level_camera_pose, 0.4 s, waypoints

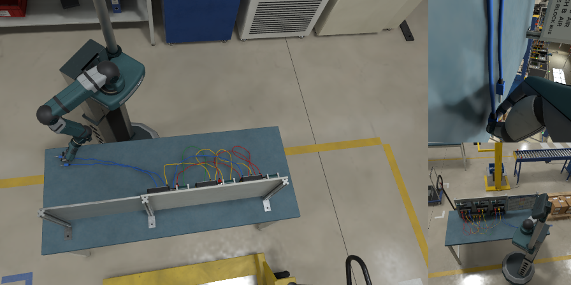R -707 1901 632, -80 60 2, 1 4 -100, 0, tips 15 36 124, 16 59 125, 6 44 70. Base. Camera 2802, 10 92 37, 99 -11 0
R323975408420560502501504400000t500500500i500500500m500500500 B500500500

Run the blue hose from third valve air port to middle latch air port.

R323966408420560501501504400000t503527488i505474488m500500495
